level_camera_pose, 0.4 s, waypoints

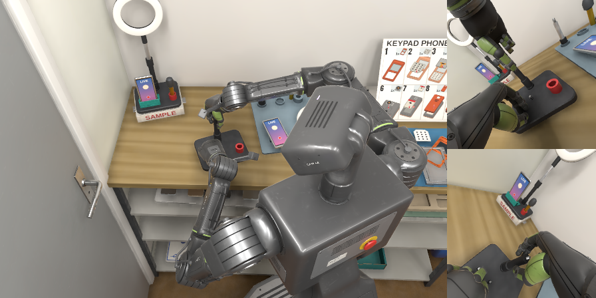R -77 1037 941, 0 100 -1, -54 1 84, 21, tips 15 30 124, 24 64 125, 6 67 125, -10 42 56, -22 42 51. L -83 1116 847, -10 95 28, 31 30 -90, 2, tips 15 -39 124, 24 -56 125, 6 -56 125, -10 -40 66, -22 -39 60. Base. Camera 1148, -4 78 62, 100 5 0
R481759485500600499446501584021t500500500i500500500m500500500r500500500l500500500 L479779462490595528531530410002t500500500i500500500m500500500r500500500l500500500 B500500500

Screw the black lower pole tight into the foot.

R481760486500600499404500527025t500497501i500502500r500499507l500498506 L479783462491596526531528409023t500520504
